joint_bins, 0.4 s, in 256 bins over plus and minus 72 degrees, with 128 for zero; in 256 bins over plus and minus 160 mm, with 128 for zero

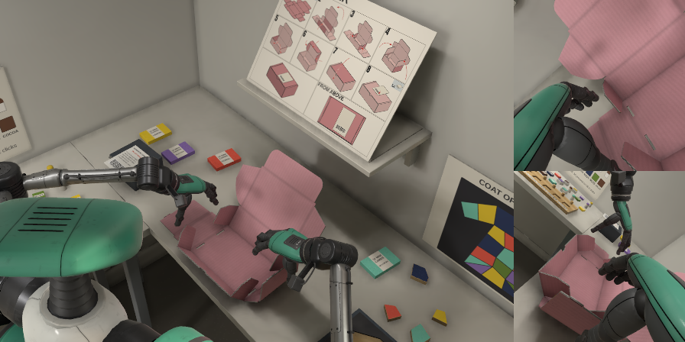R joints 45 43 -28 105 95 -77 -46, 482 -109 935, 5 27 -96, 12 95 27, 92, tips 15 -7 124, 21 100 125, 4 100 126, -12 100 122, -28 102 103. L joints 75 60 -73 115 52 -62 44, 537 172 896, 3 -1 -100, -97 26 -3, 96, tips 15 12 123, 21 -106 124, 4 -106 125, -12 -107 122, -28 -103 103. Torso joints 224. Base. Camera -201 -534 1972, 60 42 -68, 57 -82 0

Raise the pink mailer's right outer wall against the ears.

109 125 142 123 147 137 105 245 128 128 128 128 128 128 128 128 128 128 128 128 128 126 129 130 127 125 129 127 130 129 255 128 128 128 128 128 128 128 128 128 128 128 128 128 128 128 128 128 128 128
